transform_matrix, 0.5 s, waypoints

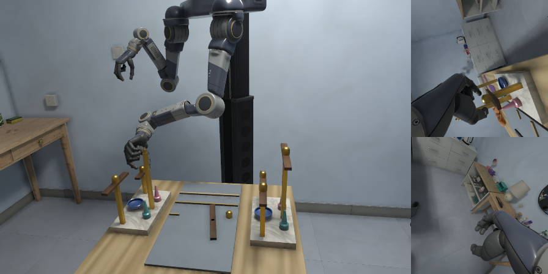R 331 -331 393, 0 0 -100, 100 0 0, 30, tips 15 24 125, 24 70 126, 7 69 125, -10 40 66, -21 39 59. L 485 198 141, 0 90 -43, -100 0 0, 18, tips 15 -23 124, 15 -70 125, 6 -44 75, -10 -40 66, -21 -39 60. Base. Camera 803 1185 605, -49 -80 -34, -84 54 -5
right matrix: 0.002 1.000 -0.004 0.331 1.000 -0.002 -0.002 -0.331 -0.002 -0.004 -1.000 0.393; gripper: 0.030; thumb: 0.015 0.024 0.125; index: 0.024 0.070 0.126; middle: 0.007 0.069 0.125; ring: -0.010 0.040 0.066; little: -0.021 0.039 0.059
left matrix: -0.002 -1.000 0.003 0.485 -0.434 0.003 0.901 0.198 -0.901 0.000 -0.434 0.141; gripper: 0.018; thumb: 0.015 -0.023 0.124; index: 0.015 -0.070 0.125; middle: 0.006 -0.044 0.075; ring: -0.010 -0.040 0.066; little: -0.021 -0.039 0.060
base: 0.000 0.000 0.000

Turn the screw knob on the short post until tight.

right matrix: 0.002 1.000 -0.005 0.331 1.000 -0.002 -0.003 -0.331 -0.003 -0.005 -1.000 0.393; index: 0.023 0.070 0.126; middle: 0.006 0.069 0.125; little: -0.022 0.039 0.060
left matrix: -0.002 -1.000 0.003 0.485 -0.434 0.004 0.901 0.198 -0.901 0.001 -0.434 0.127; gripper: 0.019; thumb: 0.015 -0.024 0.124; index: 0.016 -0.070 0.125; ring: -0.011 -0.040 0.066
